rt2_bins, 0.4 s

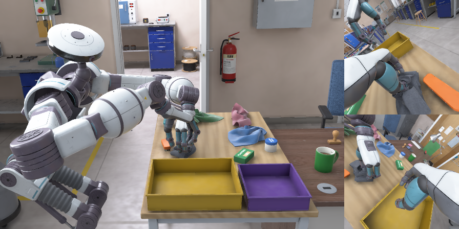R 615 -284 164, 0 0 -100, 94 33 0, 50, tips 21 23 153, 30 93 154, 6 94 154. L 622 -101 43, -1 -10 -99, 11 99 -10, 31, tips 21 -32 153, 30 -84 154, 6 -83 155. Base. Camera 621 -1490 757, -3 93 -37, 100 2 -3

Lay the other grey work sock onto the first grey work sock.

0 128 128 128 128 128 128 147 128 128 128 128 128 128 128 128 128 126 120 127 128 128 128 191 128 128 129 128 128 128 128 128 128 128 128 128
